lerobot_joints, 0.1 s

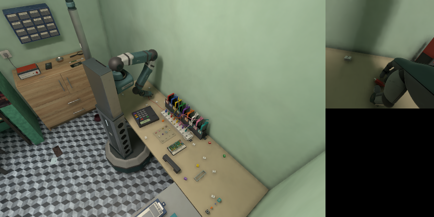R joints 8 90 129 -83 37, 352 -10 10, 25 33 -91, 80 -60 0, 15, tips 17 26 107, 17 68 108, 7 43 74. Torso joints 806. Base. Camera -541 -1028 1249, 51 46 -73, 68 -73 1
{"j1.pos": 8.2, "j2.pos": 90.1, "j3.pos": 129.3, "j4.pos": -82.8, "j5.pos": 36.5, "grip.pos": 16, "thumb_x.pos": 16.9, "thumb_y.pos": 25.6, "thumb_z.pos": 106.5, "index_x.pos": 17.4, "index_y.pos": 68.4, "index_z.pos": 108.0, "middle_x.pos": 6.6, "middle_y.pos": 43.3, "middle_z.pos": 74.1, "t1.pos": 806.2, "forward.pos": 0.0, "left.pos": 0.0, "turn_left.pos": 0.0}

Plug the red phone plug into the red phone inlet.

{"j1.pos": 9.5, "j2.pos": 88.8, "j3.pos": 130.2, "j4.pos": -81.3, "j5.pos": 34.0, "grip.pos": 16, "thumb_x.pos": 17.0, "thumb_y.pos": 25.3, "thumb_z.pos": 106.5, "index_x.pos": 17.4, "index_y.pos": 68.4, "index_z.pos": 108.1, "middle_x.pos": 6.6, "middle_y.pos": 43.3, "middle_z.pos": 74.2, "t1.pos": 806.2, "forward.pos": -0.1, "left.pos": 0.0, "turn_left.pos": 0.0}
